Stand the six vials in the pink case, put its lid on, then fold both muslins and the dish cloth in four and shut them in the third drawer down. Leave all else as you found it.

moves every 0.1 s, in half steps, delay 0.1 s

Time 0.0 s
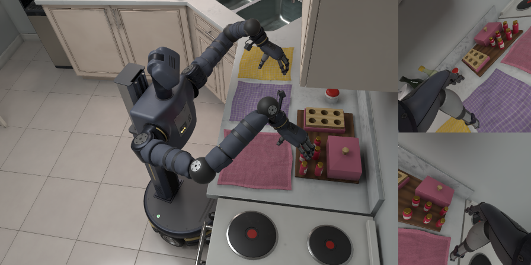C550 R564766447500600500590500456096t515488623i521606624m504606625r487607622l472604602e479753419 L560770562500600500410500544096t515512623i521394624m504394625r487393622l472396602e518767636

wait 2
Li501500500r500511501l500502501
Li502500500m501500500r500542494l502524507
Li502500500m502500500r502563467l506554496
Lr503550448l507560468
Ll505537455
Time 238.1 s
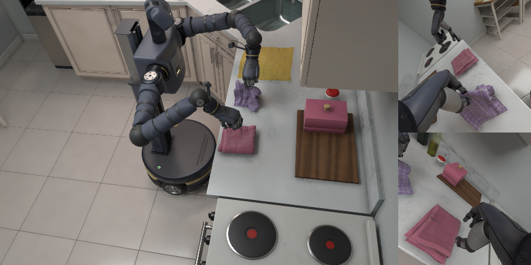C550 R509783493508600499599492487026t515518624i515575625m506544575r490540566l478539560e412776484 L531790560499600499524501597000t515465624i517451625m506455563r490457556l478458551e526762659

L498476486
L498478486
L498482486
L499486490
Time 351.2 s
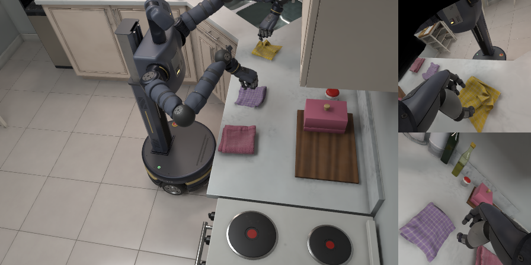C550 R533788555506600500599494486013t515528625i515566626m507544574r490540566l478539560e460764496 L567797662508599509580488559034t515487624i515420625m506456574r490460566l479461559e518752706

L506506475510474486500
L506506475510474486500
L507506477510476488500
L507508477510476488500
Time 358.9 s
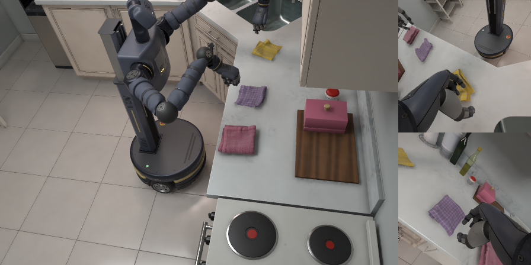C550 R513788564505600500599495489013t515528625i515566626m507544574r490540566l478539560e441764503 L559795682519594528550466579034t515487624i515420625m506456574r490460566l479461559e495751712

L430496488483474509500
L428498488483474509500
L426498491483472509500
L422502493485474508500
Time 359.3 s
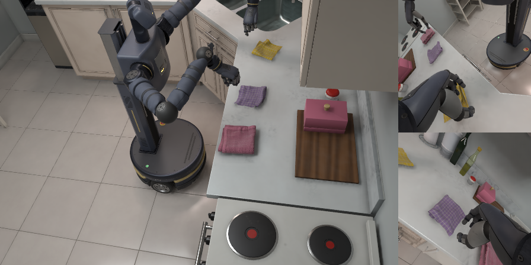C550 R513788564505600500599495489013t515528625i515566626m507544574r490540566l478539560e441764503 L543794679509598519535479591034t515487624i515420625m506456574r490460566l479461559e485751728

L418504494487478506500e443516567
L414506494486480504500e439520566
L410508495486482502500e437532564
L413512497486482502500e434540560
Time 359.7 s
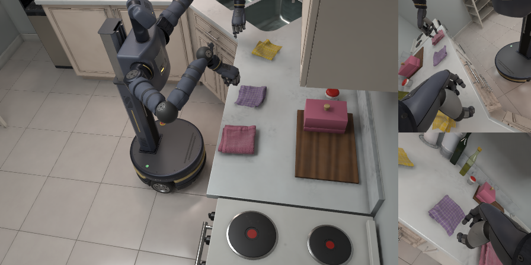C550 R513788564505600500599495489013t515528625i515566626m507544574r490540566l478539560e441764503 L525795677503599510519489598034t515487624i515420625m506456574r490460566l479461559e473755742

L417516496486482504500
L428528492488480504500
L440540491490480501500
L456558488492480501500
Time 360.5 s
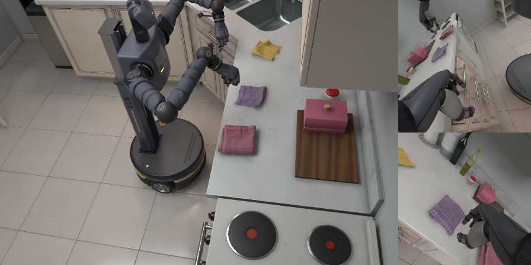C550 R513788564505600500599495489013t515528625i515566626m507544574r490540566l478539560e441764503 L501816672500600498490502599034t515487624i515420625m506456574r490460566l479461559e452773758

L485588482496480499500
L487586484496480499500
L487582484496480499500
L489578481493478495500
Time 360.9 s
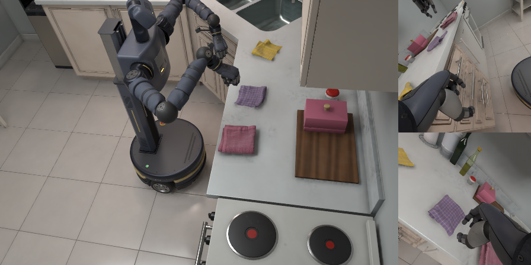C550 R513788564505600500599495489013t515528625i515566626m507544574r490540566l478539560e441764503 L498835668501600495475505597034t515487624i515420625m506456574r490460566l479461559e450778759

L489572481491476493500
L489562483489476492500
L494554485488476490500
Re502500500 L494548485489478492500e508516497
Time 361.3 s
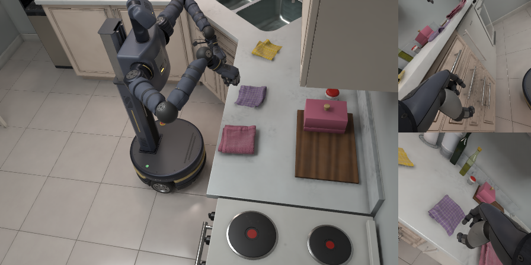C550 R513788564505600500599495489013t515528625i515566626m507544574r490540566l478539560e441764503 L496850664507599489459513590034t515487624i515420625m506456574r490460566l479461559e450780759

L496542486491482493500e509518495
L494542487491482493500e513520492
L496542486491482491500e515524492
L496542484489482492500e515534490
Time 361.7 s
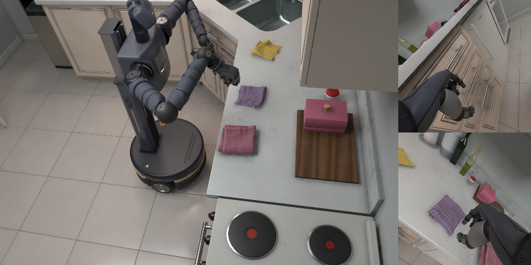C550 R513788564505600500599495489013t515528625i515566626m507544574r490540566l478539560e441764503 L495860661514598483447521582034t515487624i515420625m506456574r490460566l479461559e453783758

L496546484489480492500
L493552483489476492500
L493558481486474490500
L493556479486474490500
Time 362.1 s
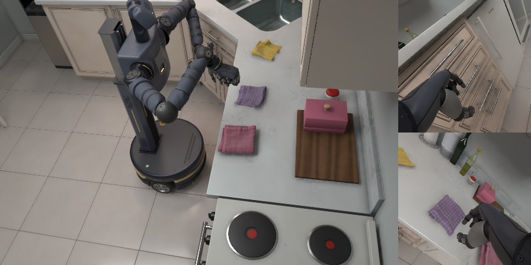C550 R513788564505600500599495489013t515528625i515566626m507544574r490540566l478539560e441764503 L495870657523595478437531571034t515487624i515420625m506456574r490460566l479461559e457792755

L493550481486478490500
L496540486491482491500
L495528491493488495500
L497516492495494497500
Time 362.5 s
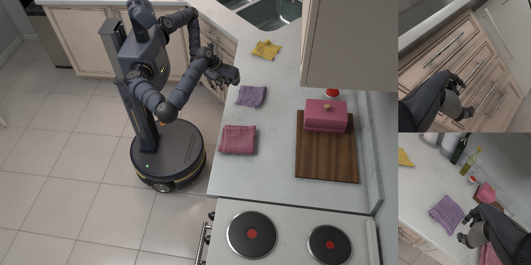C550 R513788564505600500599495489013t515528625i515566626m507544574r490540566l478539560e441764503 L494880653532591475429541557034t515487624i515420625m506456574r490460566l479461559e460805750

hold
hold
hold
Lt505498501i500496500m500501502
Lt530482499i501481498m499501516r500501505l500500502
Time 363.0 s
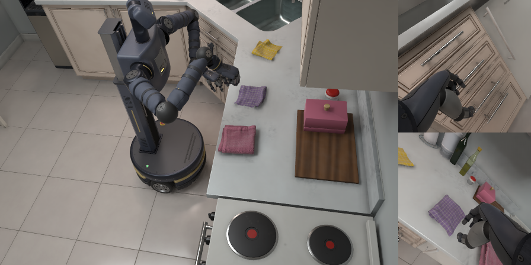C550 R513788564505600500599495489013t515528625i515566626m507544574r490540566l478539560e441764503 L494881653534590474429543556034t515487624i515420625m506456574r490460566l479461559e460808749

Lt550459486i505459489m497471546r498491534l500501513
Lt547439468i509449478m497418543r494449554l492480539
Lt518433456i508463480m499399512r493405530l481438537
Lt488446462i506483487m501426485r494413500l480419509
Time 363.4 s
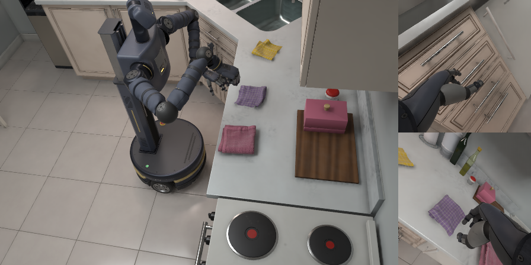C550 R513788564505600500599495489013t515528625i515566626m507544574r490540566l478539560e441764503 L494881653534590474429543556036t572438604i522371610m503402627r486432617l477453590e460808749

Lt484471480i503493493r499451482l488442489
Lt492491494i502499499m500493494r500486490l498479488
Lt499500501i500515509m500509505r501501500
Lt503503502i498540512m500532512r502520509l502508505
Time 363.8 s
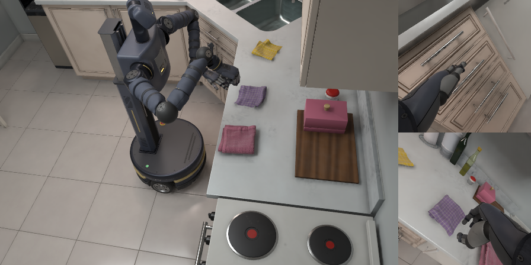C550 R513788564505600500599495489013t515528625i515566626m507544574r490540566l478539560e441764503 L494881653534590474429543556026t559398575i526361602m504353608r483362604l459383591e460808749

Lt504505503i497549504m501552507r503542509l505526509
Lt505505502i498539494m501549496r503550499l507540503
Li499518494m500528493r502537492l506536495
Lt502502501i500507496l504521492
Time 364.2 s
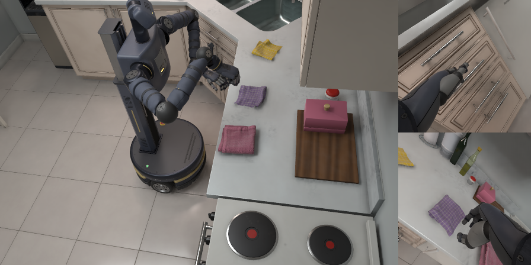C550 R513788564505600500599495489013t515528625i515566626m507544574r490540566l478539560e441764503 L494881653534590474429543556000t563403578i523416608m505410615r486412611l466418598e460808749

Li500502498m500503498
Lm500502498
L500506498500496498500
L499516494497492496500
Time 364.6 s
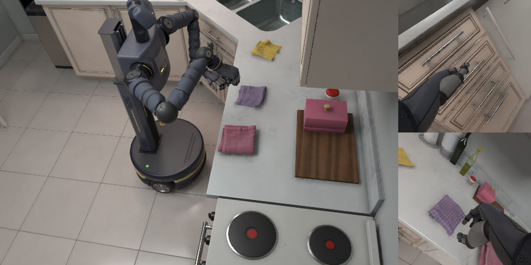C550 R513788564505600500599495489013t515528625i515566626m507544574r490540566l478539560e441764503 L494882653534590474429543556000t565404579i523419605m505416611r487422606l469431591e460808749

L501530490497488492500
L500542484494484487500
L499550480494480485500
L497552480494478485500
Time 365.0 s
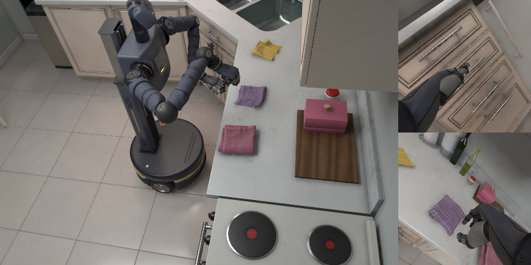C550 R513788564505600500599495489013t515528625i515566626m507544574r490540566l478539560e441764503 L494889650543587475427550546000t565404579i523419605m505416611r487422606l469431591e461816744

L497552480494478485500
L499552480494478485500
L499552480494480485500
L499552480494480485500
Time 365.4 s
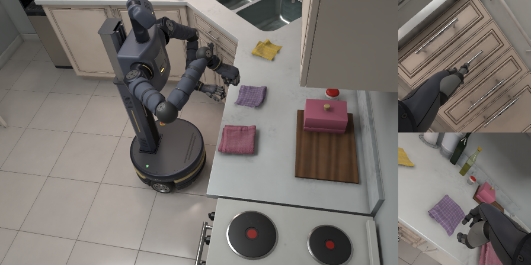C550 R513788564505600500599495489013t515528625i515566626m507544574r490540566l478539560e441764503 L494900646556580479426560532000t565404579i523419605m505416611r487422606l469431591e458832734

L499548480494480485500
L499542482494482487500
L498532486495486491500e487534453
L499522490497490494500
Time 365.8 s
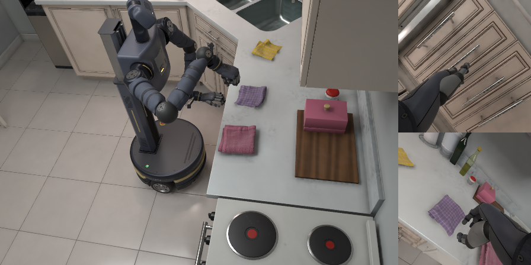C550 R513788564505600500599495489013t515528625i515566626m507544574r490540566l478539560e441764503 L494910642567573483430569518000t565404579i523419605m505416611r487422606l469431591e453845721

L501512494499494496500
L500506498
hold
hold
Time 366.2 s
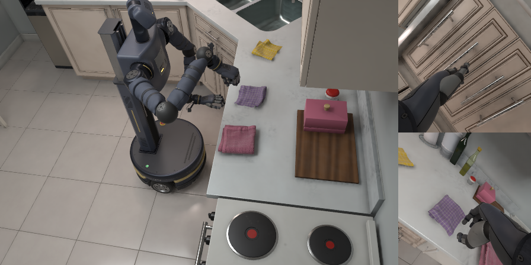C550 R513788564505600500599495489013t515528625i515566626m507544574r490540566l478539560e441764503 L494912641569571485431571515000t565404579i523419605m505416611r487422606l469431591e452848716

hold
Lt507509506i500498506m500499501r500501500
Lt511537524i500490516m500494506r500511496l500504499
Lt495567540i500481518m501486511r501525486l503516492
Lt458587538i501480511m501485511r503533469l507526480
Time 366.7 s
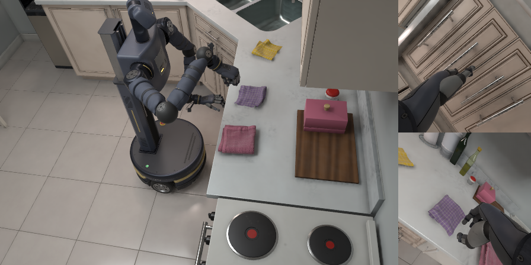C550 R513788564505600500599495489013t515528625i515566626m507544574r490540566l478539560e441764503 L494912641569571485431570515000t574426595i523411618m505411615r487429603l469434591e452848716

Lt443572520m501486507r503526467l508523476
Lt459544503i500496499m501491503r502512477l508513481
Lt483519497i500499500l505503489
Lt491507498r500500496l502500494
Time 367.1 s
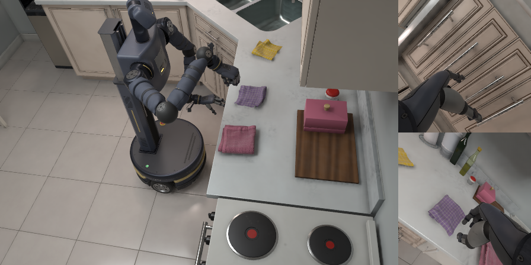C550 R513788564505600500599495489013t515528625i515566626m507544574r490540566l478539560e441764503 L494912641569571485431570515096t522508624i523396625m506394625r490460568l478461565e452848716

Lt494494500i500504500m500505500l501500496
L504500497t496488501i500513501m500512500r500500499
L507500495t499486501i500514500m500513500
L511498492t500490501i500512500m500512500
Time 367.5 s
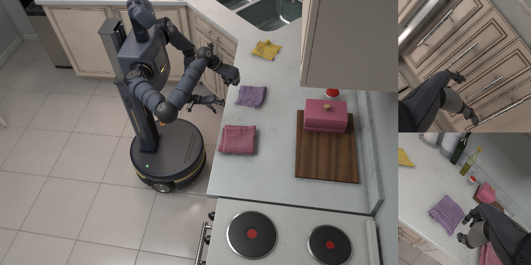C550 R513788564505600500599495489013t515528625i515566626m507544574r490540566l478539560e441764503 L495912641569571485431570515086t515504624i523405626m506402625r490460566l479461560e452848716

L513498490i500512500m500512500
L515500490i500513500m500512500
L515500490t499498498i500512500m500512500
L515500490t499493499i500506500m500512500
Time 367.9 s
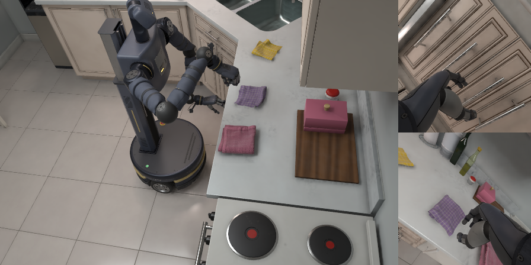C550 R513788564505600500599495489013t515528625i515566626m507544574r490540566l478539560e441764503 L498912639569571485431570515062t516496625i523421625m506417625r490460566l479461560e453848715

L515500490t500490500i500505500m500505500
L515500490t500489500i500504500m500505500
L513502490t500489500m500503500
L513504492t500498500
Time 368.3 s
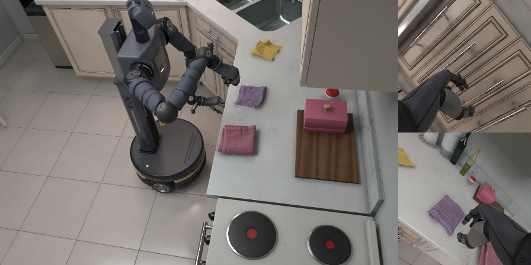C550 R513788564505600500599495489013t515528625i515566626m507544574r490540566l478539560e441764503 L501912636569571485431570515043t515485625i523428625m506426625r490460566l479461560e454848713

L515504492t501492499i500505499m500506499r500500498l500500498
L515506492t500499500i500501500m500501500r500500501l501500500
L513508494t501490498i500503499m500503499r500500499l500500499
L514510496t500499500i500497500m500498500r500500501l500500501
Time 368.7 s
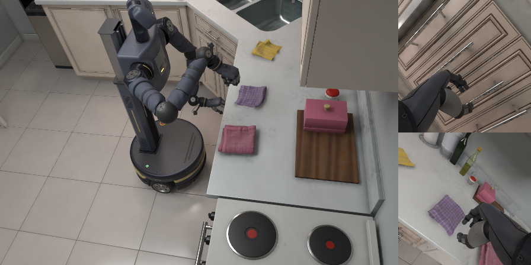C550 R513788564505600500599495489013t515528625i515566626m507544574r490540566l478539560e441764503 L504913635569571485431570515033t515479624i523431625m506431625r490460566l479461559e455849711

L511510494
L511510494t499503501i500497501m500498501
L512512496m500499501
L514512496
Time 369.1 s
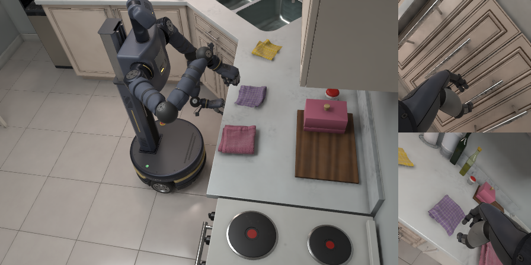C550 R513788564505600500599495489013t515528625i515566626m507544574r490540566l478539560e441764503 L507915634569571485431571515034t515478624i523428625m506429625r490460566l478461560e456850709

L514512496
L512512496
L512512496
L512510498
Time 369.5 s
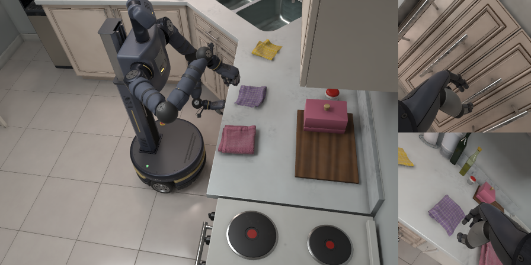C550 R513788564505600500599495489013t515528625i515566626m507544574r490540566l478539560e441764503 L510918633569571485431570515035t515478625i523428626m506429625r490460566l478461560e456850706

L510508499e508500489
L506506497
L504504497
hold
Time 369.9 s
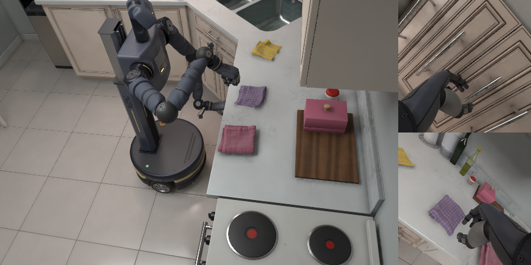C550 R513788564505600500599495489013t515528625i515566626m507544574r490540566l478539560e441764503 L511920632569571485431571515035t515478625i523428626m506429625r490460566l478461560e457851704

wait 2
L504504499
L508508499
L510510499498500498500
L512512498
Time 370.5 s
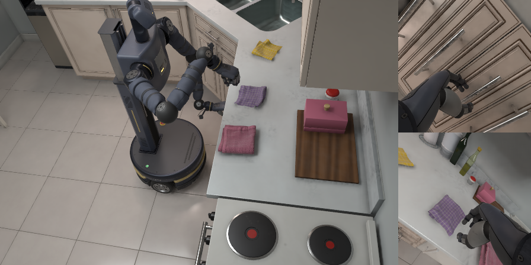C550 R513788564505600500599495489013t515528625i515566626m507544574r490540566l478539560e441764503 L512921632569571485431570515035t515478625i523428626m506429625r490460566l478461560e457851703

L512514496
L512512498
L508508499
L506504499
